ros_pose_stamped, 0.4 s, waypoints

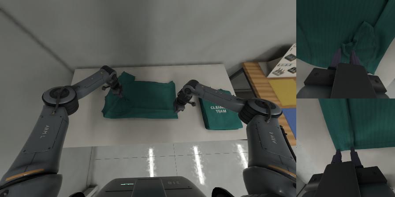R 418 -237 75, -17 5 -98, 98 -4 -17, 31. L 567 227 77, -9 -5 -99, -100 4 8, 31. Base. Camera 216 -2 866, 36 -1 -93, -3 -100 0
right_pose: {position: {x: 0.4184, y: -0.2374, z: 0.0753}, orientation: {x: -0.721, y: -0.687, z: 0.046, w: 0.078}}
right_gripper: {position: 0.0307}
left_pose: {position: {x: 0.5666, y: 0.2273, z: 0.0770}, orientation: {x: 0.693, y: -0.719, z: -0.010, w: 0.049}}
left_gripper: {position: 0.0311}
base: {forward: 0.0000, left: 0.0000, turn_left: 0.000}

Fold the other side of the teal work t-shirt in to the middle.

right_pose: {position: {x: 0.4513, y: -0.2191, z: 0.1072}, orientation: {x: -0.707, y: -0.703, z: 0.032, w: 0.067}}
right_gripper: {position: 0.0337}
left_pose: {position: {x: 0.5707, y: 0.2588, z: 0.1082}, orientation: {x: 0.693, y: -0.719, z: -0.006, w: 0.045}}
left_gripper: {position: 0.0340}
base: {forward: 0.0001, left: -0.0001, turn_left: 0.000}
